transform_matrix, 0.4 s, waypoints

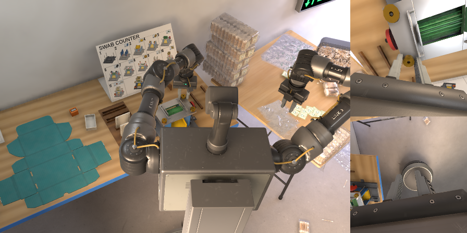R 410 -370 312, 0 0 -100, -70 -71 0, 29. L 639 48 128, 0 0 -100, 5 100 0, 28. Base. Camera -680 213 1557, 64 -6 -77, -4 -100 5
right matrix: 0.710 -0.705 0.002 0.410 -0.705 -0.710 -0.004 -0.370 0.004 0.002 -1.000 0.312; gripper: 0.029
left matrix: -0.999 0.046 0.000 0.639 0.046 0.999 0.004 0.048 0.000 0.004 -1.000 0.128; gripper: 0.028
base: 0.000 0.000 0.000

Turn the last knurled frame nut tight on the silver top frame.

right matrix: 0.710 -0.705 0.002 0.410 -0.704 -0.710 -0.005 -0.370 0.004 0.002 -1.000 0.312
left matrix: -0.948 0.318 0.001 0.639 0.318 0.948 0.004 0.048 0.001 0.004 -1.000 0.127; gripper: 0.000
